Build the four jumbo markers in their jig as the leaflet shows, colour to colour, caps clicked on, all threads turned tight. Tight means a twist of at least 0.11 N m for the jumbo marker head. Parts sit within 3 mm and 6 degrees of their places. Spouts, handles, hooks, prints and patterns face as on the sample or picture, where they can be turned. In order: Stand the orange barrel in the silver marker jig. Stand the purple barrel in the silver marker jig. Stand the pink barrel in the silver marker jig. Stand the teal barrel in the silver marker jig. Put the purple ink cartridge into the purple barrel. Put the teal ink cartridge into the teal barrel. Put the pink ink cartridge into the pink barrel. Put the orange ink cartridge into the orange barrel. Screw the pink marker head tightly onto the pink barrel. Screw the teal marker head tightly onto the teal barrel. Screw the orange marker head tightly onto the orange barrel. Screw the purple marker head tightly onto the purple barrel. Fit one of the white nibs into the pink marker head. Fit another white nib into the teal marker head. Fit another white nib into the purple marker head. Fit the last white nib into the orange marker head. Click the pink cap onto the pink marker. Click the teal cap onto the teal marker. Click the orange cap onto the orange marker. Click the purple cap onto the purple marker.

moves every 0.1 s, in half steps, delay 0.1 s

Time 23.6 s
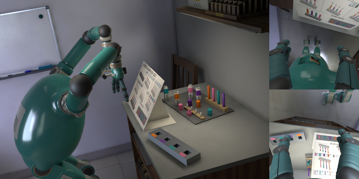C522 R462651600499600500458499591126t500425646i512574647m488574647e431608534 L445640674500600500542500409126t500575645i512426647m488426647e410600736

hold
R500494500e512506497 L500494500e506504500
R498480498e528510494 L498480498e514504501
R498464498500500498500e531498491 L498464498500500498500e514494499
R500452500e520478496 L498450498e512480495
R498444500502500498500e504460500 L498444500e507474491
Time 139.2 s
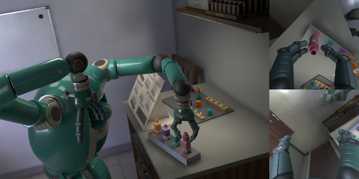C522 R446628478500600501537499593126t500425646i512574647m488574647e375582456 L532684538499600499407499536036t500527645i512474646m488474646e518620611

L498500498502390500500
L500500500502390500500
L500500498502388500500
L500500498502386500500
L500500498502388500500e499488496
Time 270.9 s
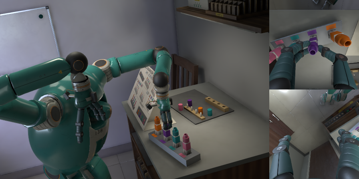C522 R446628478500600501537499593126t500425646i512574647m488574647e375582456 L513684570500600500480500598018t500517644i512482646m488483646e518618643

L500500500500478500500t500502500i500497500m500497500
L500500500500462500500t500503500i500496500m500496500
L498500500500432500500t500506500i500494500m500494500
L498500500500404500500t500506501e500492498
L498500500502390500500i500497500
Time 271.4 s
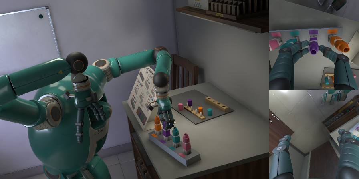C522 R446628478500600501537499593126t500425646i512574647m488574647e375582456 L513684570500600500451500587028t500522644i512477646m488477646e519618643

L498500500502388500500
L500498498500388500500
L500500498500388500500t500501500e498492498
L500500498502388500500
L500500498502388500500
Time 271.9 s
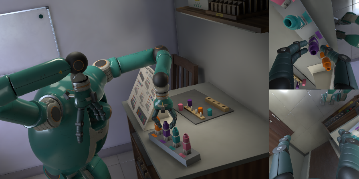C522 R446628478500600501537499593126t500425646i512574647m488574647e376582456 L513684569500600500400500504035t500526645i512474646m488474646e519617643

L500502498502388500500
L500500498500388498500
L500500498500388498500e498490498
L502500498500388500500
L502498498500390500500
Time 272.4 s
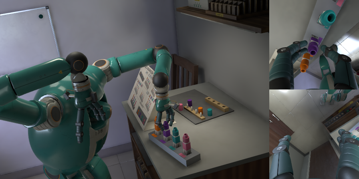C522 R446628478500600501537499593126t500425646i512574647m488574647e375582456 L513684569500600500446500416036t500527645i512474646m488474646e518616642

L502502500502388500500
L502500500502388500500
L502500500502388500500e500490500
L502500502500388500500
L502500502500388500500
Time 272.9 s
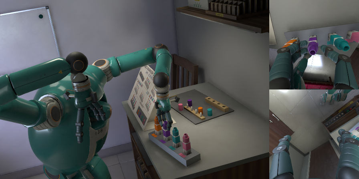C522 R446628478500600501537499593126t500425646i512574647m488574647e375582456 L513684569500600500544500410036t500527645i512474646m488474646e518614641

L502498500500388500500
L502500500502388500500e498490498
L502500502502388500500
L500500502502388500500
L500502502500388500500
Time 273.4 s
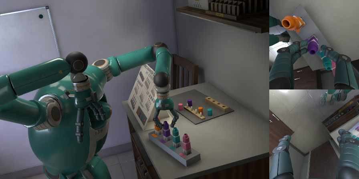C522 R446628478500600501537499593126t500425646i512574647m488574647e375582456 L514684569500600500600500492036t500527645i512474646m488474646e518612642

L500500502500388500500
L500500502502388500500e498488500
L498500502502394500500
L500498500500434500500
L500500502500476500500
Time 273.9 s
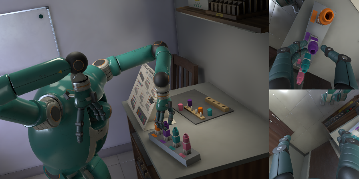C522 R446628478500600501537499593126t500425646i512574647m488574647e375582456 L513684570500600500559500581036t500527645i512474646m488474646e518611642

hold
L500500500500500500500
Lt500497500i500504500m500503500
L500500500t500489500i500511500m500511500
L500500502i500511500
Lt500489497i500508498m500508498
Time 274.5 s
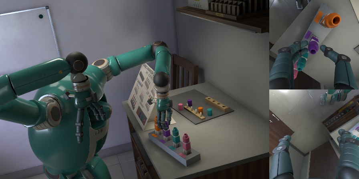C522 R446628478500600501537499593126t500425646i512574647m488574647e375582456 L513684570500600500550500587029t500523645i512478647m488478646e518611642

L500500502500502500500t500476488i500519492m500518493
L500500500500506500500t500462475i500531484m500529485
L500500500500514500500t500462474i500533482m500530484
L500500500500524500500t500461473i500535481m500532483
L500500500500538500500t500462474i500536481
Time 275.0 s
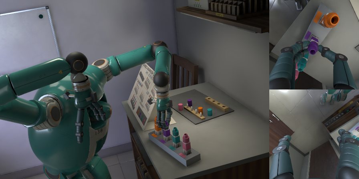C522 R446628478500600501537499593126t500425646i512574647m488574647e375582456 L513684570500600500555500584017t500516643i512482646m488484645e518611642

L502500500500568500500
L502500498500596500500
L500502498500610498500e501500494
L500502498498612498500
L500502498498612500500
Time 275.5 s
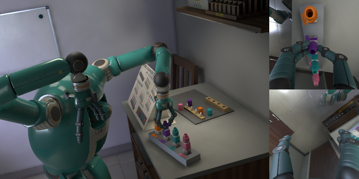C522 R446628478500600501537499593126t500425646i512574647m488574647e375582456 L513684570499600500595500531016t500516643i512482646m488484645e518612642

L500502498500612500500
L500500498500610500500
L498500498498610500500e500502498
L498500498498612500500
L498500498498612500500
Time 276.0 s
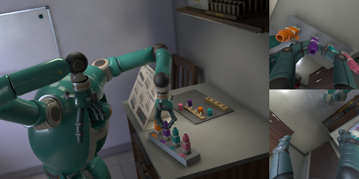C522 R446628478500600501537499593126t500425646i512574647m488574647e375582456 L513684569499600500575501434016t500516643i512482646m488484645e518614642

L498502498498612500500
L498500500498612500500e500500500
L498500502498612500500
L498500502498612500500
L498500500498612500500
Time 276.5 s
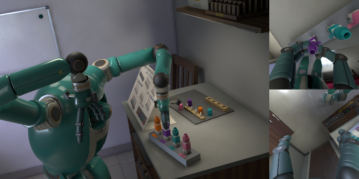C522 R446628478500600501537499593126t500425646i512574647m488574647e376582456 L513684569500600500482500402016t500516643i512482646m488484645e518615642

L498500500498612500500e500502500
L498500500500612500500t500462475i500536480
L498500502500612502500
L498500502498612502500
L500500502498610502500e499500504
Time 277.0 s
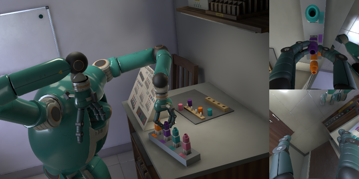C522 R446628478500600501537499593126t500425646i512574647m488574647e376582456 L512684569500600501406500465016t500516643i512482646m488484645e519617642

L500502502500612500500
L500502502500612500500
L500500502500612502500
L502500502500612502500e499502504
L502500502500612502500
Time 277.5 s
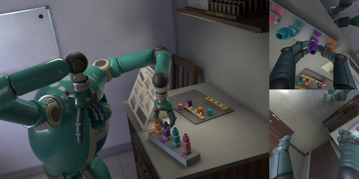C522 R446628478500600501537499593126t500425646i512574647m488574647e376582456 L513684570500600500421500562016t500516643i512482646m488484645e519618643

L502500502500606500500
L500502502500566500500
L500502500500524500500
L500500500
hold
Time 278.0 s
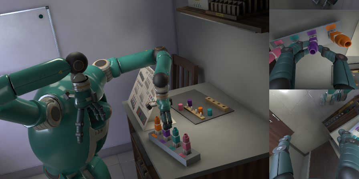C522 R446628478500600501537499593126t500425646i512574647m488574647e375582456 L513685570500600500480500598016t500516643i512482646m488484645e518619643

Lt500470483i500529486m500525488
Lt500489496i500511497m500509497
Lt500501500i500499500m500499500
L500500500502496500500t500502500i500498500m500498500
L500500500502490500500t500502500i500497500m500497500
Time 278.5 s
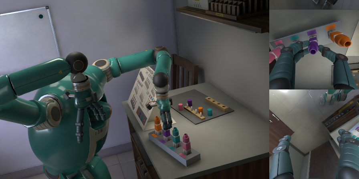C522 R446628478500600501537499593126t500425646i512574647m488574647e375582456 L513684570500600500480500598021t500519644i512480647m488482646e518618643

L500500500500478500500t500503500i500496500m500497500
L500500500500462500500t500506501i500495500m500494501
L498500500500432500500t500507501m500494501e500492500
L498500500500404500500t500505501
L498498500502390500500
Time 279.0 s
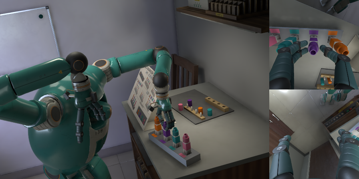C522 R446628478500600501537499593126t500425646i512574647m488574647e375582456 L513685570500600500442500582033t500525645i512475647m488476646e518618643

L498498498502388500500
L498500498500388500500e498492498
L500500498500388500500
L500498498500388500500
L500502498502388500500
